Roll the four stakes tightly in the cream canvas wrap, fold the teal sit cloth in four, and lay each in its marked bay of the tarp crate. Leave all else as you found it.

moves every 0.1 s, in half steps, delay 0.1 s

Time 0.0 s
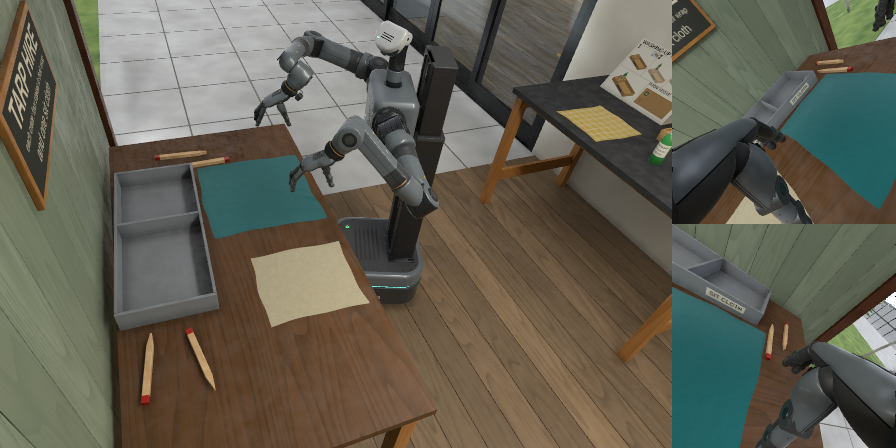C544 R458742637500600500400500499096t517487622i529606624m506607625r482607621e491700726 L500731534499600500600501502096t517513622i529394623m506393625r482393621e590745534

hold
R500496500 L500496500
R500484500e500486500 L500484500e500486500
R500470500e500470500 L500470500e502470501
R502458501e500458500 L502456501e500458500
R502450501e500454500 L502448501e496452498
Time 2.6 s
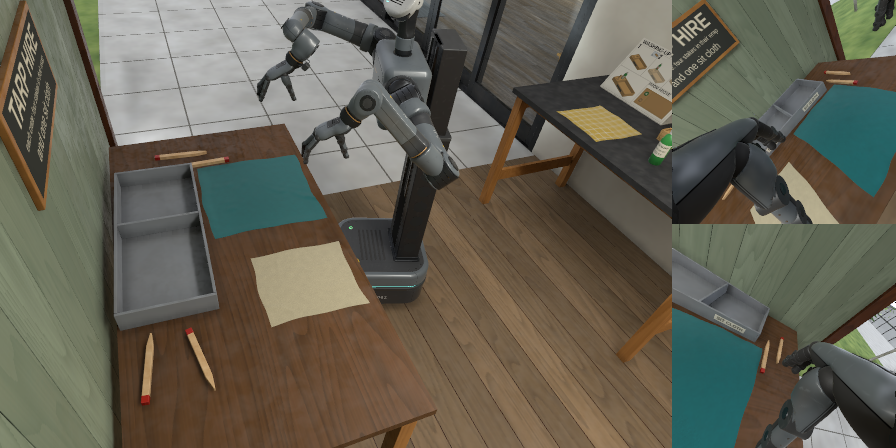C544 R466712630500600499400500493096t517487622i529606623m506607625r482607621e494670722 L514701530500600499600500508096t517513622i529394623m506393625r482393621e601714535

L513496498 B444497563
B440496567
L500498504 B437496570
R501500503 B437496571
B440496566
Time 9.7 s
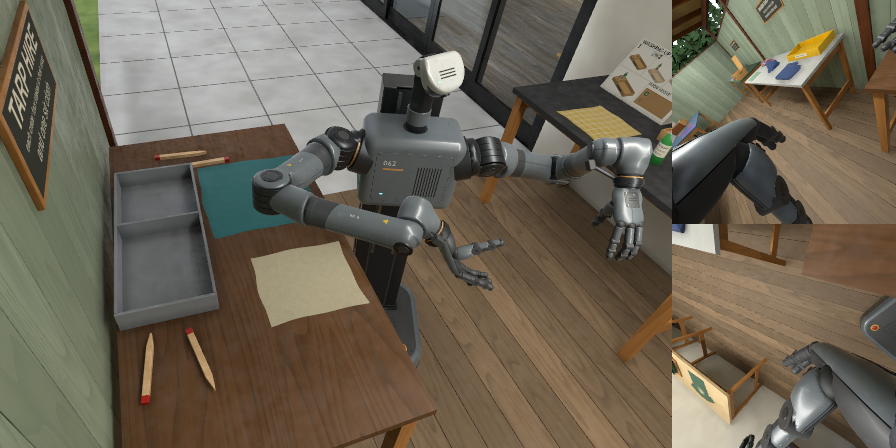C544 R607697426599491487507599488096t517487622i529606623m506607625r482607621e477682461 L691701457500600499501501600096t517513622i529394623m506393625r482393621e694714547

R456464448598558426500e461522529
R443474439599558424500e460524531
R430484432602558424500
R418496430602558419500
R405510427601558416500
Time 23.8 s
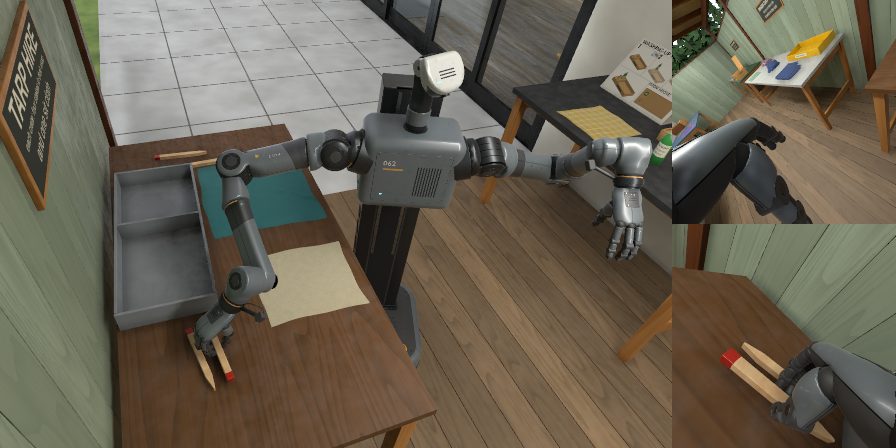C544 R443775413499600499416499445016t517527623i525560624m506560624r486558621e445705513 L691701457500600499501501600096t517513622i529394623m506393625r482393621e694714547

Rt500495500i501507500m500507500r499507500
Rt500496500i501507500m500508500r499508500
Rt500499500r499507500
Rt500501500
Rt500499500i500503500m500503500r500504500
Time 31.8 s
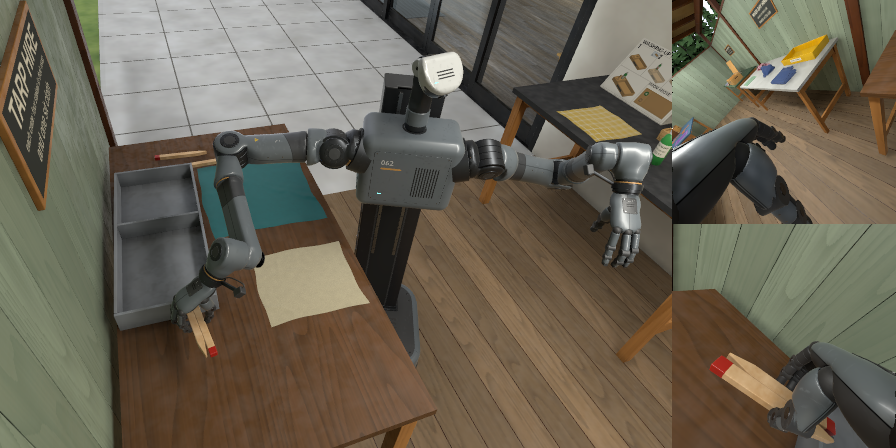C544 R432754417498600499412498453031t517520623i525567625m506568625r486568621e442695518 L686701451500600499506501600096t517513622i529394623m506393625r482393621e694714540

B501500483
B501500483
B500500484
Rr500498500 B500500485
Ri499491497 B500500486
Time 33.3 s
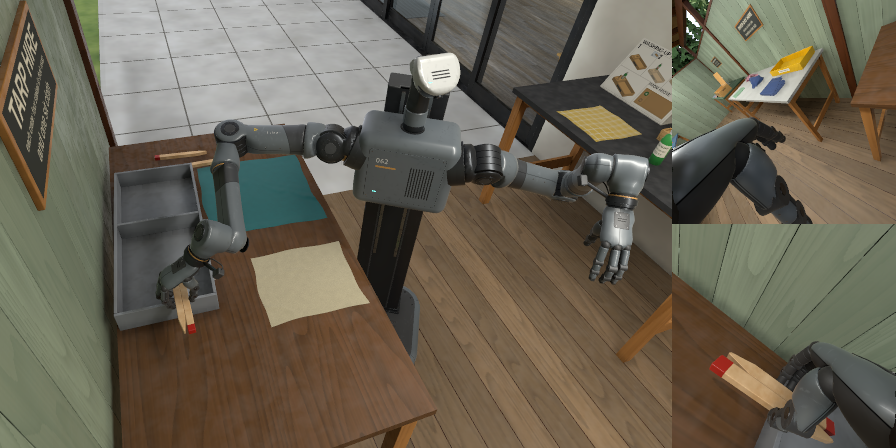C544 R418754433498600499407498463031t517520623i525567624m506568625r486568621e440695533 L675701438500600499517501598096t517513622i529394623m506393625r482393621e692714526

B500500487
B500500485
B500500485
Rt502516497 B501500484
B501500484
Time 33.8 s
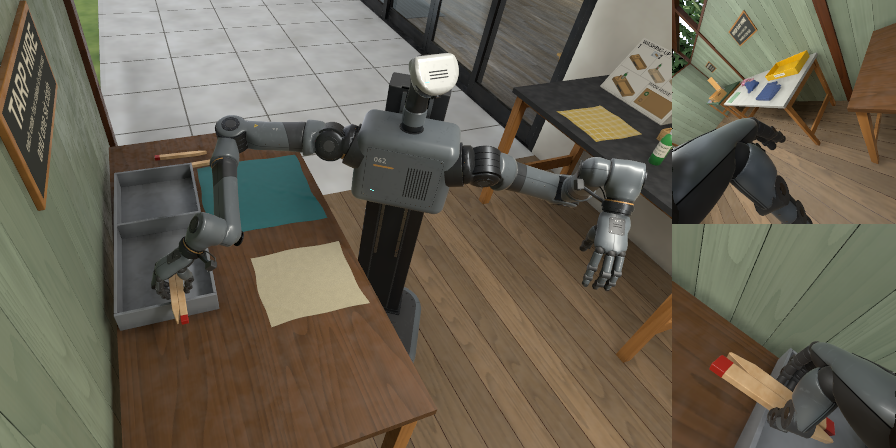C544 R413754441498600499405498468031t517520623i525567624m506568625r486568621e440695539 L669701433500600499522501597096t517513622i529394623m506393625r482393621e691714520

B500500483
B500500483
B501500484
B501500485
B500500486
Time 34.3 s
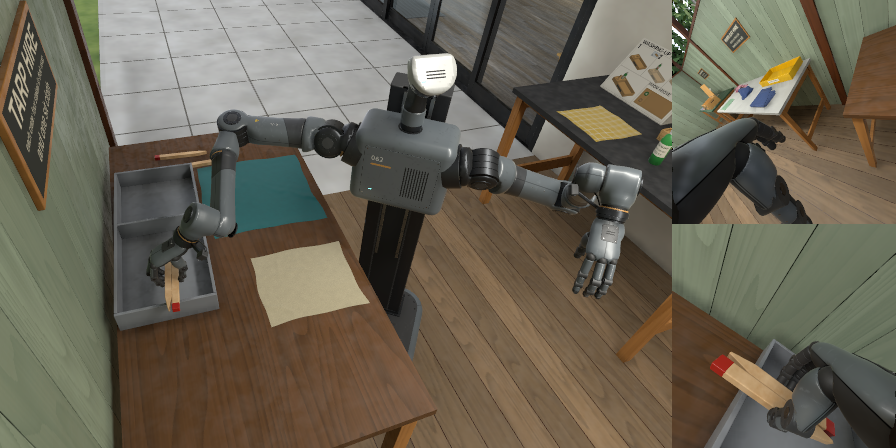C544 R407754451498600499403498474031t517520623i525567624m506568625r486568621e440695547 L662701427500600499528501596096t517513622i529394623m506393625r482393621e690714512

B500500488
B500500490
B500500492
Rt501517497 B500500494
hold
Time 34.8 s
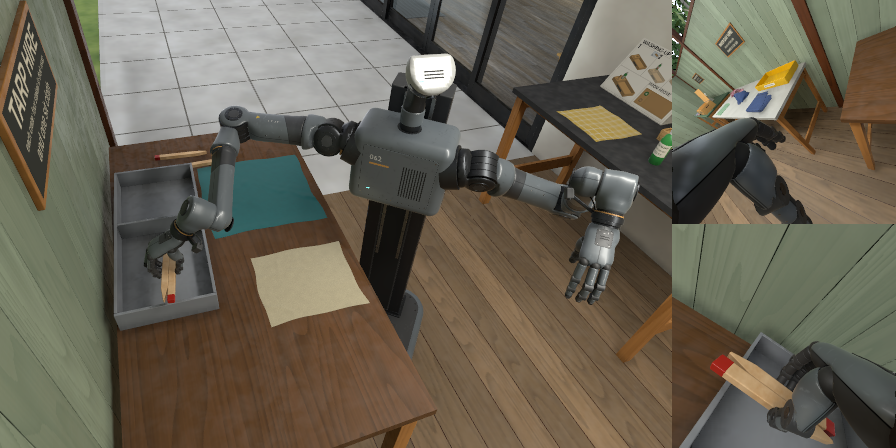C544 R403754457498600500402498478031t517520624i525567624m506568625r486568621e440695553 L657701423500600499532501595096t517513622i529394623m506393625r482393621e688714507

B500500499
Rt501516497 B500500498
B500500496
B500500493
B501500490
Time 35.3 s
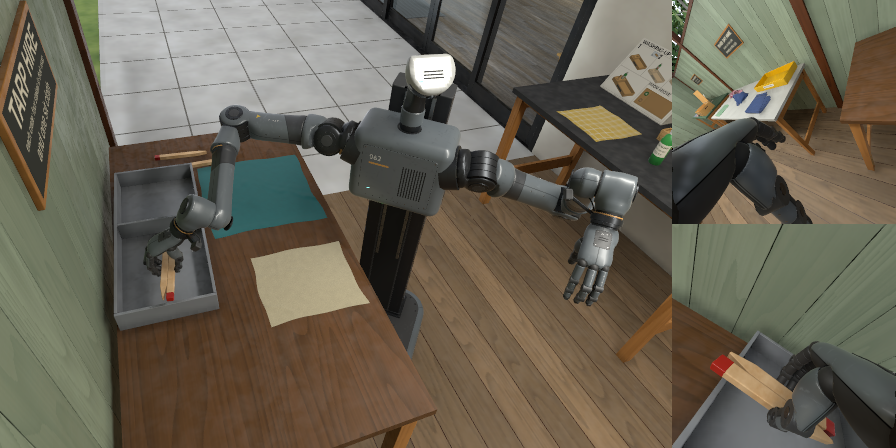C544 R402754459498600500402498479031t517520624i525567624m506568625r486568621e440695554 L656701422500600499533501594096t517513622i529394623m506393625r482393621e688714506

B501500487
B500500486
B500500485
B500500484
B501500484
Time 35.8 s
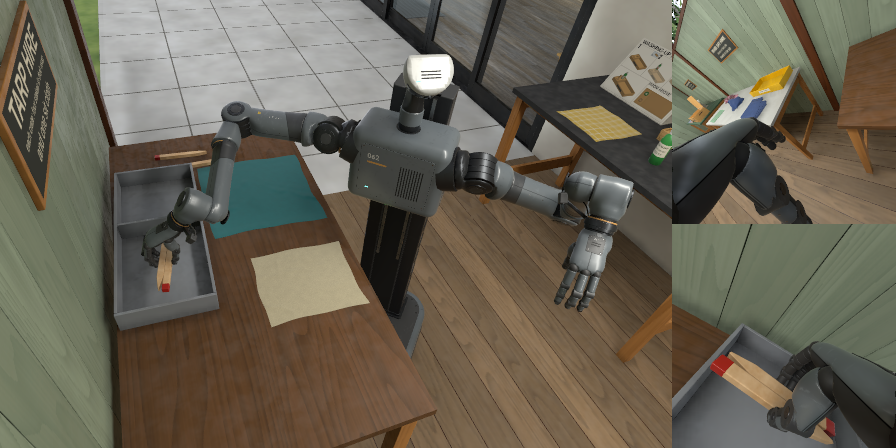C544 R398754467498600500401498484031t517520624i525567624m506568625r486568621e441695560 L650701418500600499538501593096t517513622i529394623m506393625r482393621e686714500

Rt500516497 B501500483
B501500483
B500500484
B500500485
B500500487
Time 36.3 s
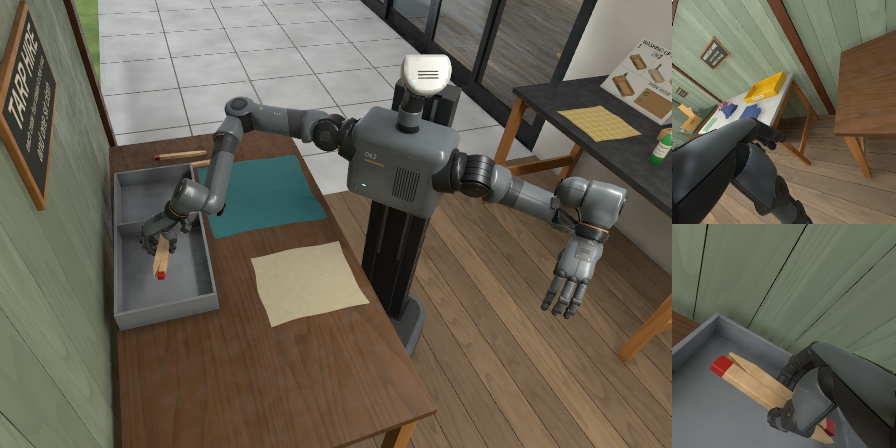C544 R394754478498600500401498490031t517520624i525567624m506568625r486568621e442695568 L642701412500600499544501590096t517513622i529394623m506393625r482393621e683714493

Rr500498500 B500500488
Rt501517497 B500500490
B501500491
Rr500497499 B501500494
B500500497
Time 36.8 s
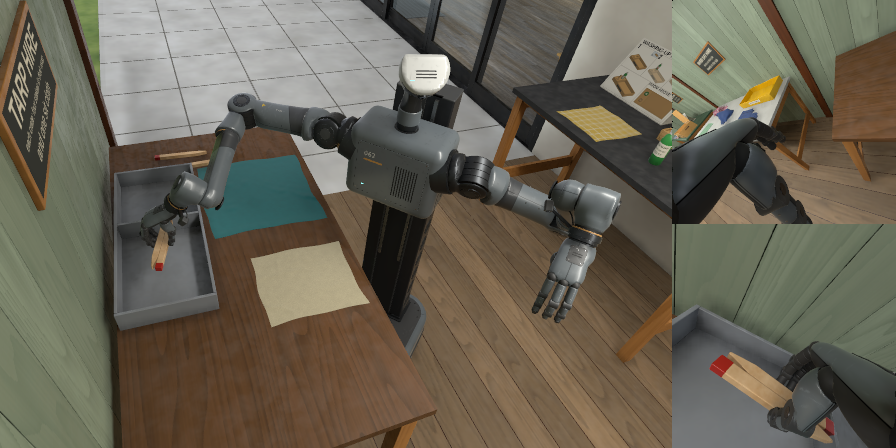C544 R391754485498600500400498494031t517520624i525567624m506568625r485569621e443695573 L637701410500600499547501588096t517513622i529394623m506393625r482393621e681714488

hold
B500500498
B500500496
B500500492
B500500490
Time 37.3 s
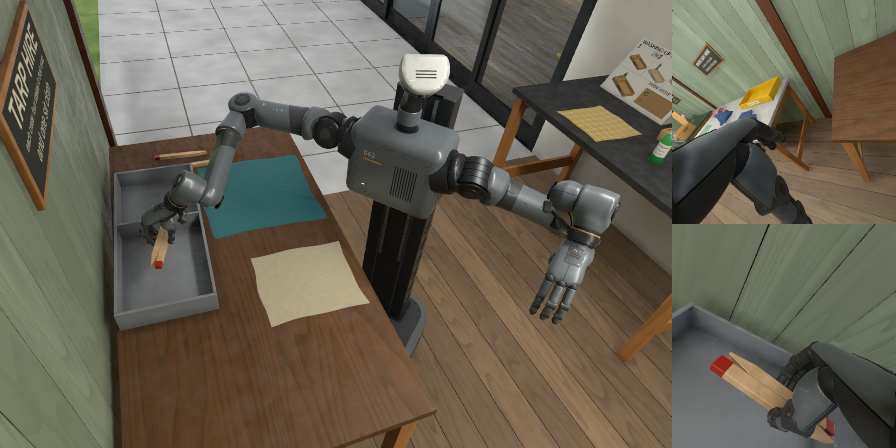C544 R391754487498600500400498495031t517520624i525567624m506568625r486568621e444695575 L635701409500600499548501588096t517513622i529394623m506393625r482393621e680714487

B500500487
B501500486
B501500485
Rt502517496 B500500484
B500500483
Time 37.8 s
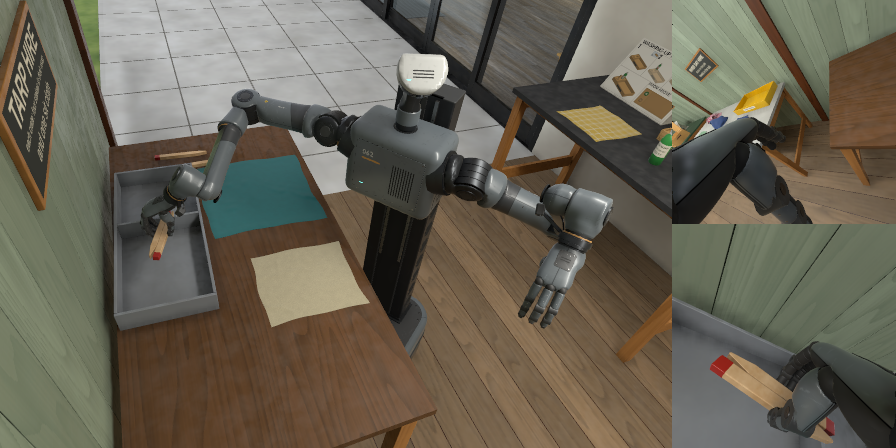C544 R388754496498600500400498500031t517520624i525567624m506568625r486568621e445695580 L628701406500600499552501585096t517513622i529394623m506393625r482393621e677714481

B501500483
Rt501516497m500495498 B501500484
B500500484
B500500485
Rr500498500 B500500486
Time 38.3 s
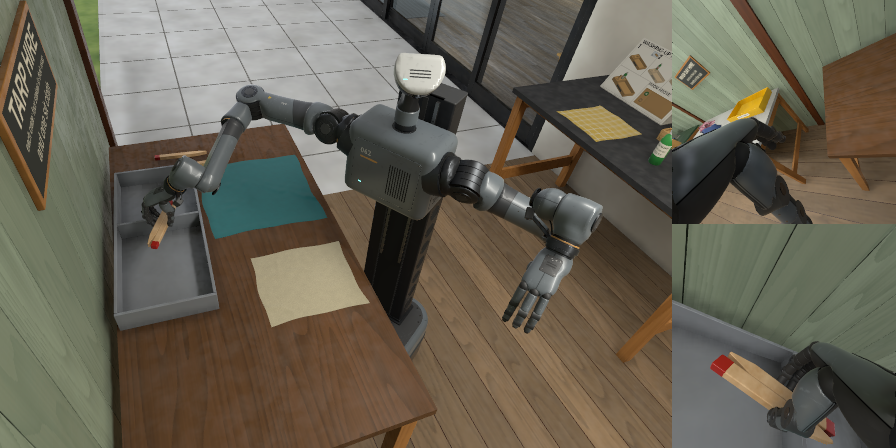C544 R385754507498600500400498507031t517520624i525567624m506568624r486568621e448695588 L619701402500600499558501582096t517513622i529394623m506393625r482393621e673714475

Rm500496499 B500500488
B500500490
Rr500497499 B501500492
B501500495
hold
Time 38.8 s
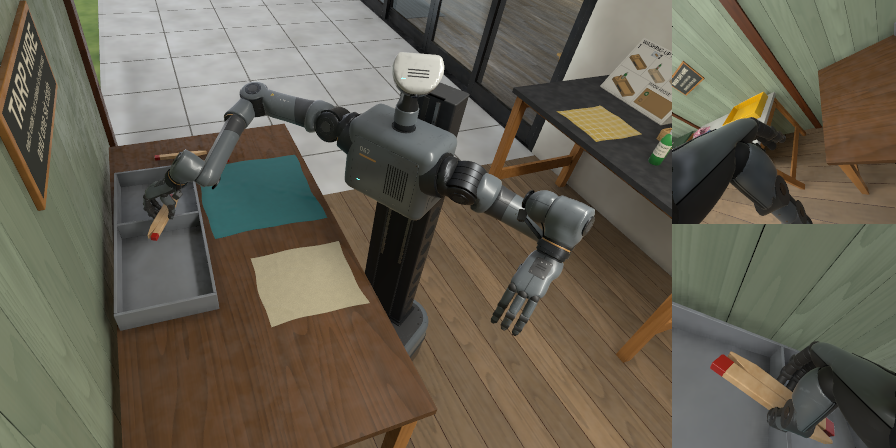C544 R384754514498600500401498510031t517520624i525567624m506568624r486568621e450695593 L614701400500600499561501579096t517513622i529394623m506393625r482393621e670714470

B500500499
Rr500498500 B500500498
B500500495
B500500492
Rr500497499 B500500489
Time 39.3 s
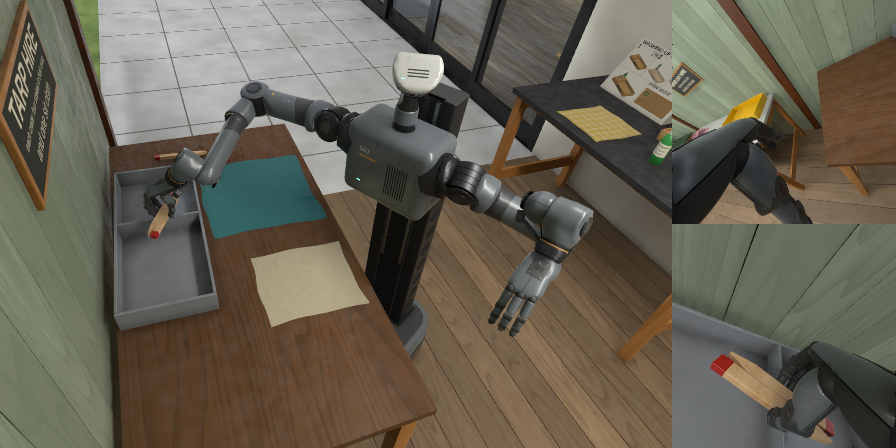C544 R384754516498600500401498512031t517520624i525567624m506568624r486568622e450695594 L612701400500600499562501579096t517513622i529394623m506393625r482393621e669714469

B500500487
B500500486
B500500485
B501500484
B501500483
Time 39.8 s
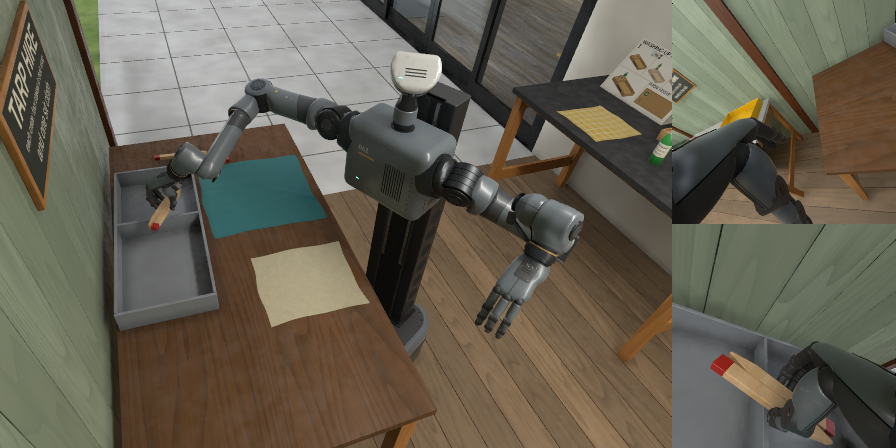C544 R383754526498600500401498517031t517520624i525567624m506568624r486568621e453695600 L605701398500600499566501575096t517513622i529394623m506393625r482393621e665714464

Ri500492498 B500500483
B500500483
B501500484
B501500485
B500500487
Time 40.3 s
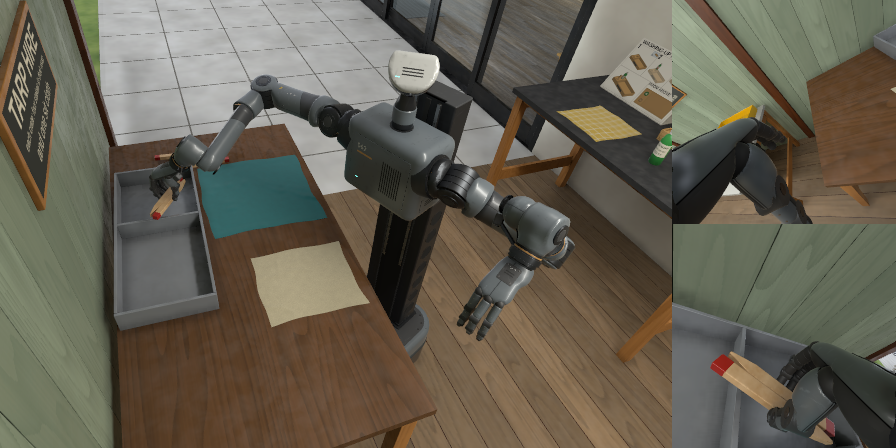C544 R382754538498600500403498523031t517520624i525567624m506568624r486568621e456695607 L596701396500600499570501571096t517513622i529394623m506393625r482393621e660714458

B500500488
B500500490
B500500492
B500500495
hold
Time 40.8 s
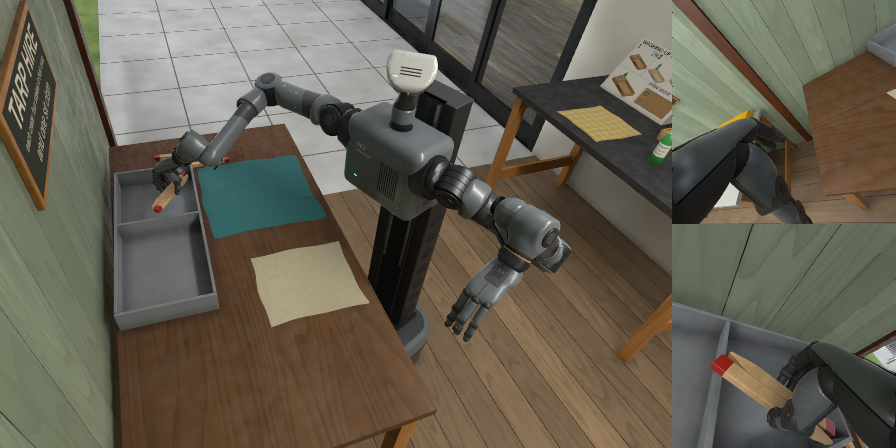C544 R382754545498600500404498527031t517520624i525567624m506568624r486568621e459695612 L590701395500600499573501568096t517513622i529394623m506393625r482393621e656714454

B500500499
B500500498
B500500495
B500500492
B501500489
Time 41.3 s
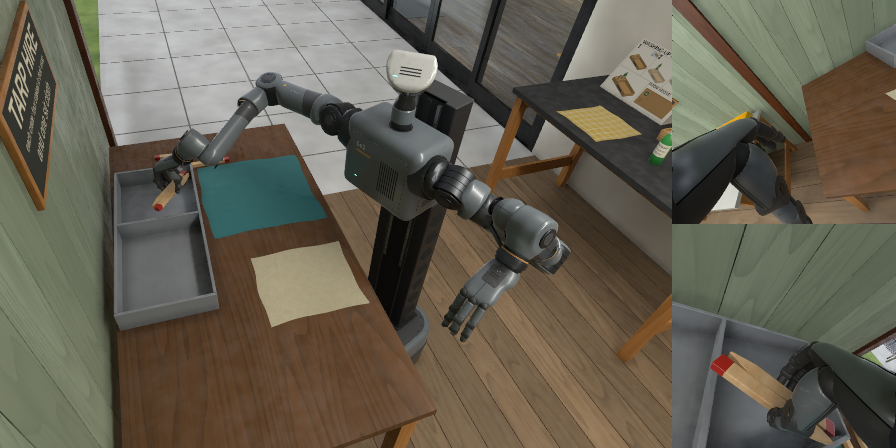C544 R382754547498600501404498528031t517520624i525567624m506568624r486568621e460695613 L588701394500600499574501567096t517513622i529394623m506393625r482393621e656714454

B501500487
B500500486
B500500485
Rt500517496 B501500484
B501500483
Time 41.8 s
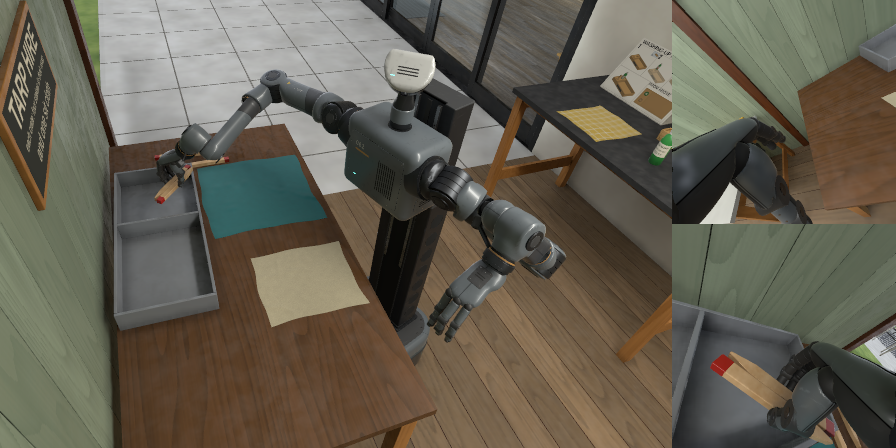C544 R382754556498600501405498533031t517520624i525567624m506568624r486568621e463695618 L580701394500600499577501564096t517513622i529394623m506393625r482393621e651714449

B500500483
Rt501516497 B500500484
B500500484
B500500485
B501500487
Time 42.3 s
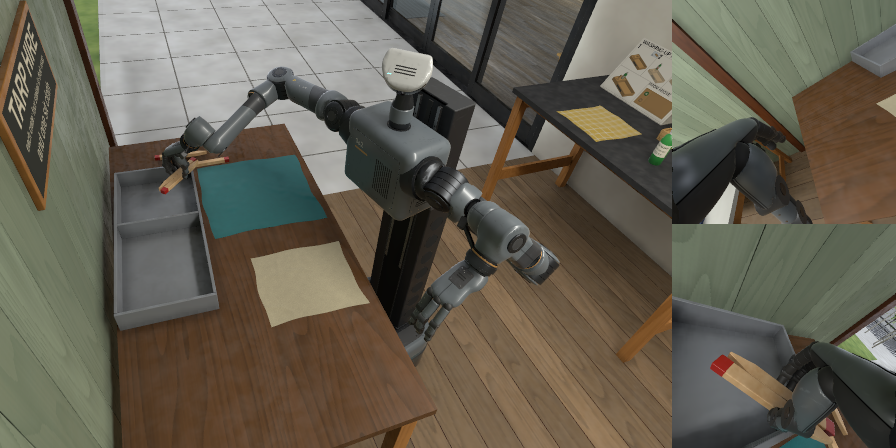C544 R383754568498600501408498538031t517520624i525567624m506568624r486568621e468695624 L571701393500600499581501559096t517513622i529394623m506393625r482393621e645714444

B501500489
B500500491
B500500493
B500500495
hold
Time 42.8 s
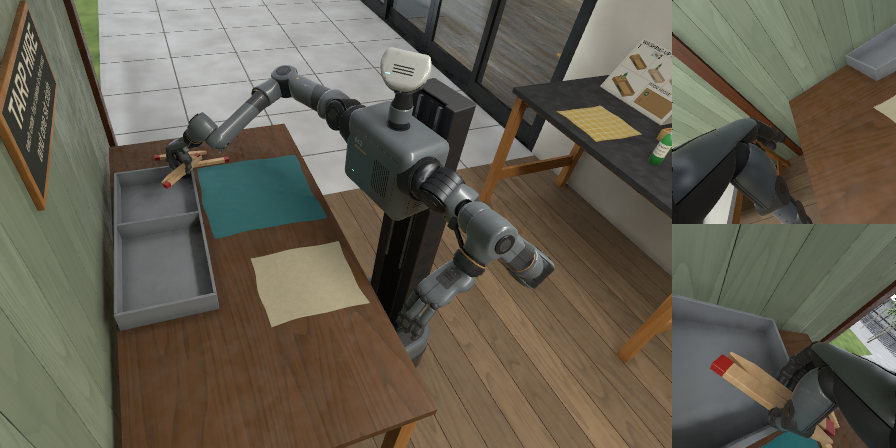C544 R384754575498600501409498542031t517520624i525567624m506568624r486568621e472695628 L565701393500600499583501556096t517513622i529394623m506393625r482393621e641714441

B500500497
B500500494
B500500491
B500500493
hold
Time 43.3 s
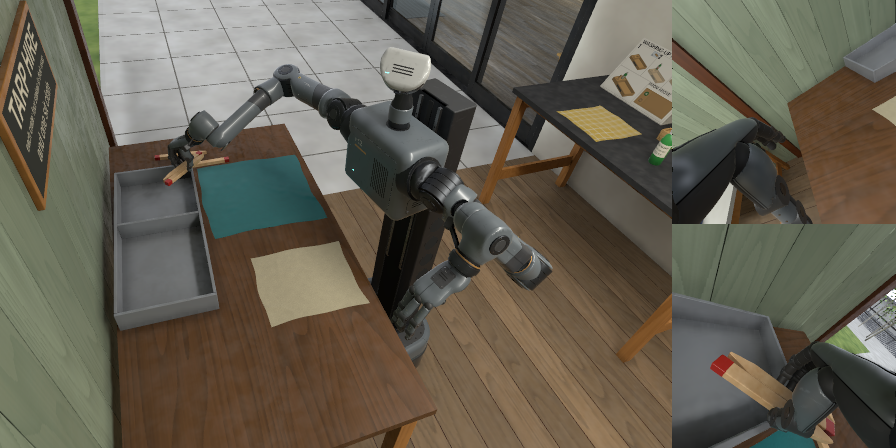C544 R385754578498600501410498544031t517520624i525567624m506568624r486568621e473695630 L562701393500600499584501554096t517513622i529394623m506393625r482393621e639714440

hold
hold
B500500500
hold
hold
hold
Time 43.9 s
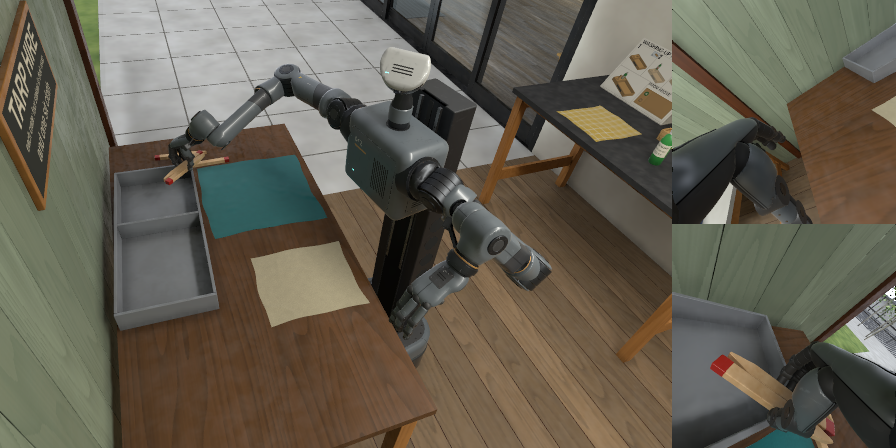C544 R385754579498600501410498544031t517520624i525567624m506568624r486568621e474695631 L562701393500600499584501554096t517513622i529394623m506393625r482393621e638714439

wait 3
R509500487500498500500
R518500471500494500500
R531500448500490500500
R545500427500486500500
R556500410500482500500
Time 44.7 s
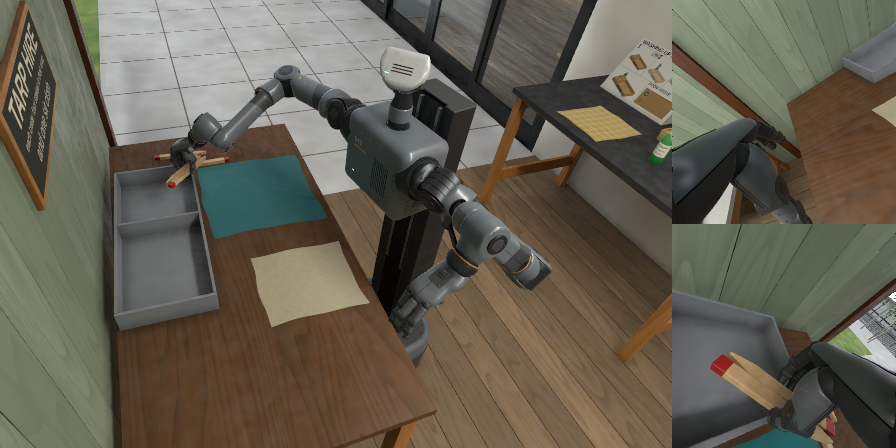C544 R389755573498600501408498540031t517520624i525567624m506568624r486568621e473696630 L562701393500600499584501554096t517513622i529394623m506393625r482393621e638714439

R561500401501480498500
R564502396501480498500
R565502394500478500500e475538466
R564500396498478499500e473536458
R563500398498480499500e472540451
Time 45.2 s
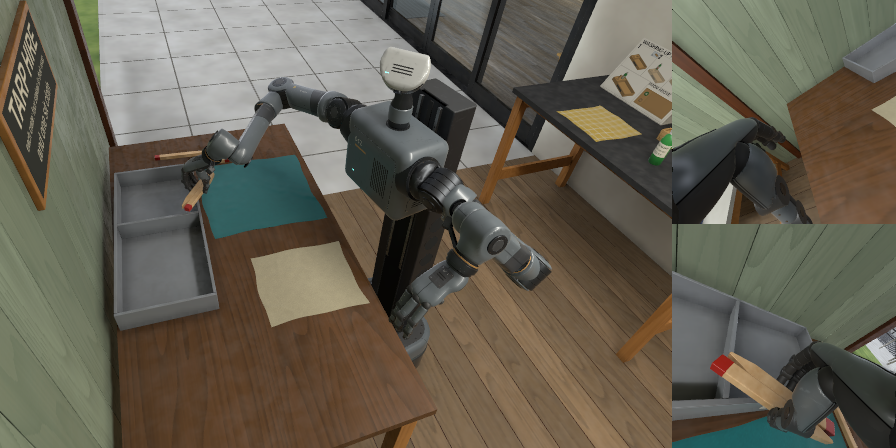C544 R405755546498600501403498523031t517520624i525567624m506568624r486568621e468705624 L562701393500600499584501554096t517513622i529394623m506393625r482393621e638714439

R565502394501480498500e470542442
R564502396501480498500
R565500394500478500500
R565500399498478499500
R565502399498480499500m500495498r500497499
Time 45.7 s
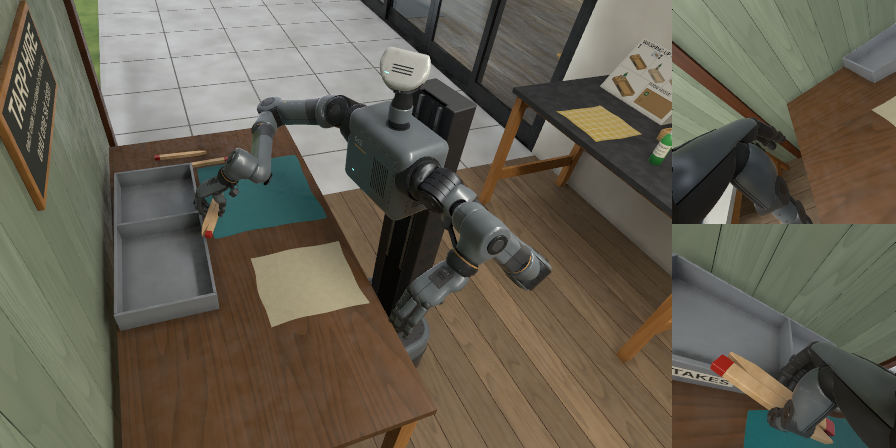C544 R423756518499600501400499504031t517520624i525567624m506568624r486568621e461716607 L562701393500600499584501554096t517513622i529394623m506393625r482393621e638714439

R565502399500480500500r500497499e481522414
R566500397500478500500e483514411
R566500397499478497500t501517497r500498499e490514410
R566502397499480497500e497512407
R565500399500480500500m500496499e501508407
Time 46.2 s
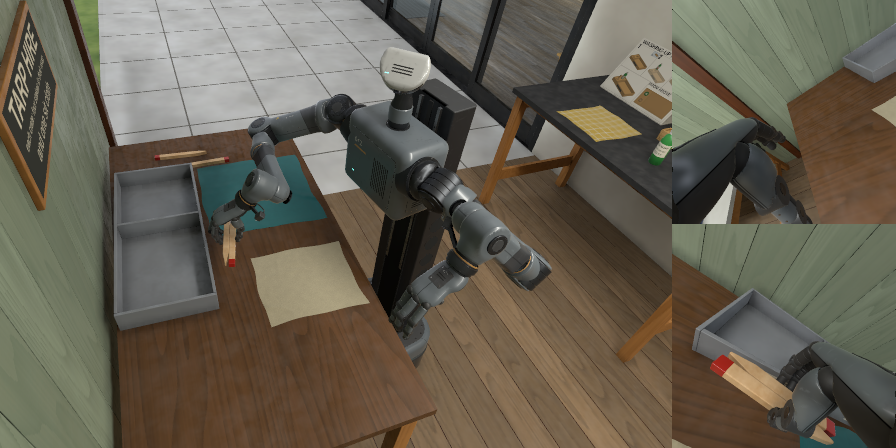C544 R440756491500600500401500484031t517520624i525567624m506568624r486568621e456723583 L562701393500600499584501554096t517513622i529394623m506393625r482393621e638714439

R560500408500480500500r500499500e506504414
R551500421498484499500e508500427
R536500442498488499500
R524500465498492499500r500498499
R511500483
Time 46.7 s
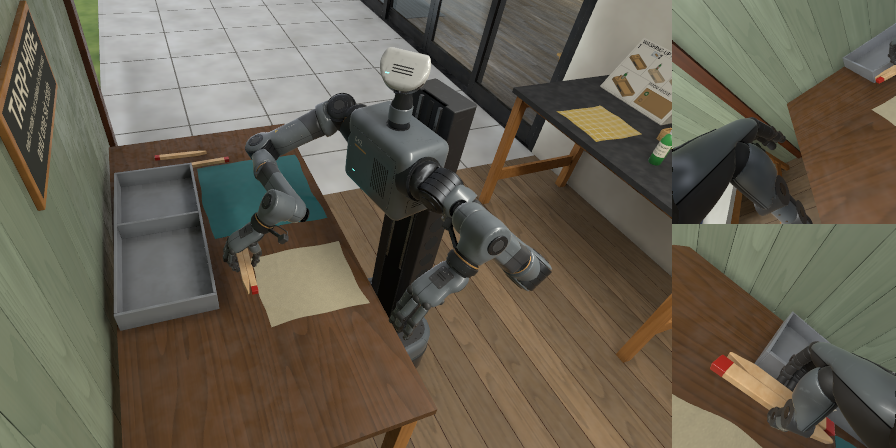C544 R455757467500600501405500469031t517520624i525567624m506568624r485569621e458723562 L562701393500600499584501554096t517513622i529394623m506393625r482393621e638714439

Rm500495498
R500498500
Rr500499500
hold
hold
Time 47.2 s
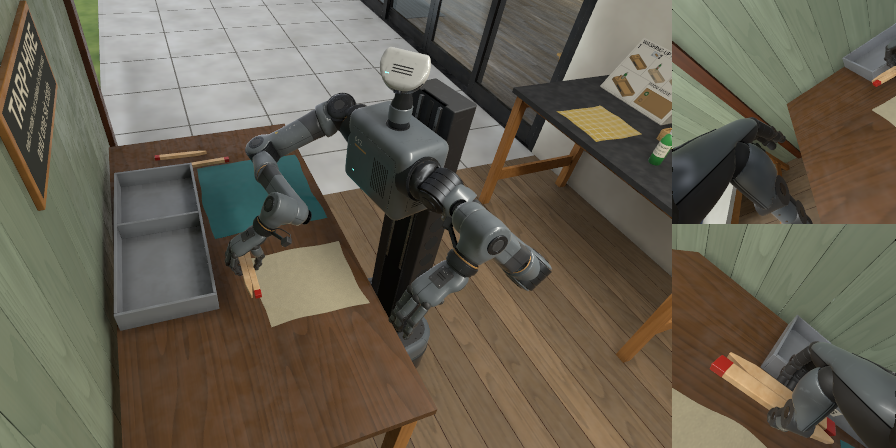C544 R456757465500600500405500468031t517520624i525567624m506568624r485569621e458724560 L562701393500600499584501554096t517513622i529394623m506393625r482393621e638714439

Rr500498500
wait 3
Rr500497499
hold
hold
Rr500498500
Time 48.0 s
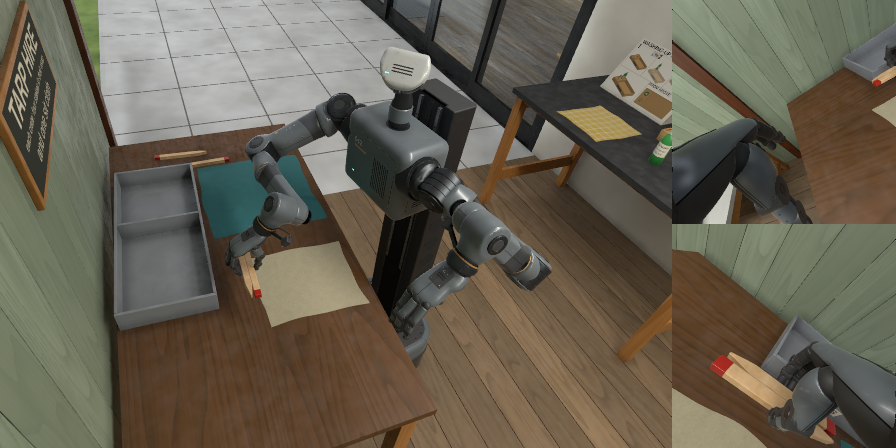C544 R456757465500600500405500468031t517520624i525567624m506568624r486568621e458724560 L562701393500600499584501554096t517513622i529394623m506393625r482393621e638714439

Rr500498500
Rr500498500
hold
Rr500497499
Rr500497499
Rr500497499
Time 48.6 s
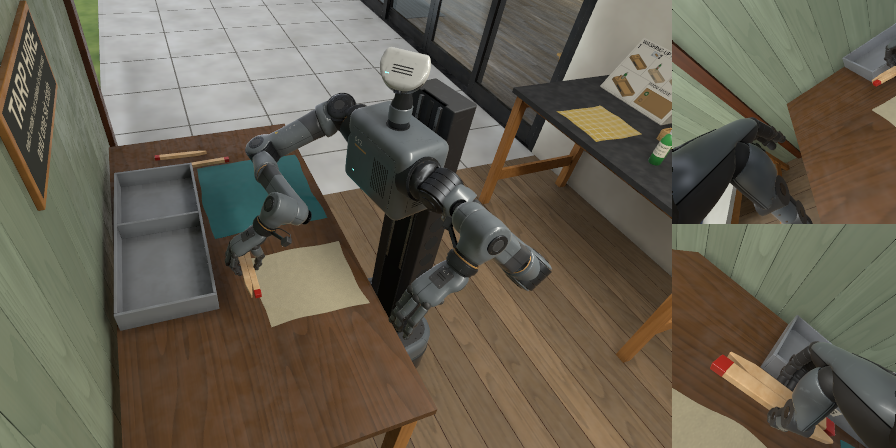C544 R456757465500600500405500468031t517520624i525567624m506568624r486568621e458724560 L562701393500600499584501554096t517513622i529394623m506393625r482393621e638714439

Rr500498500
hold
hold
Rr500497499
Rr500497499
Rr500497499
